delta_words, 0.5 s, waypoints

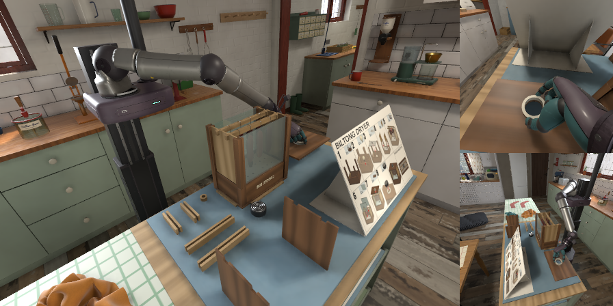R 297 511 948, 47 85 25, 47 0 -88, 35, tips 15 12 124, 14 79 125, 6 46 63, -10 43 56, -22 41 51. Base. Camera 597, -4 51 86, 100 8 0

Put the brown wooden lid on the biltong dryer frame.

R left 13 up 197 near 11 cw 1 close 15t501513499i502486499m500500500r499500500l500500500 B500500500
